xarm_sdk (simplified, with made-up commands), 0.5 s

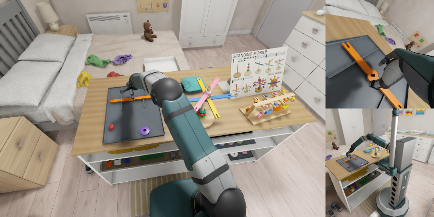R 733 308 831, -1 7 -100, 95 31 2, 37, tips 15 11 125, 15 83 126, 7 44 74. Base. Head -6 50. Camera 17 166 1525, 64 -6 -77, -10 -100 0
arm.set_servo_cartesian([732.6, 308.4, 831.1, 179.1, -4.0, 108.0])
arm.set_gripper_position(330)
arm.move_thumb(15.2, 10.9, 124.7)
arm.move_index(15.1, 82.7, 125.7)
arm.move_middle(6.7, 43.6, 74.1)
base.move(0.0, 0.0, 0.0)
head.move(-5.5, 50.0)

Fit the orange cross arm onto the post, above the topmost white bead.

arm.set_servo_cartesian([731.7, 307.9, 804.0, 179.0, -4.0, 108.0])
arm.set_gripper_position(333)
arm.move_thumb(15.3, 10.3, 124.6)
arm.move_index(15.1, 82.9, 125.7)
arm.move_middle(6.7, 43.6, 74.2)
base.move(0.1, 0.0, 0.0)
head.move(-5.6, 50.0)
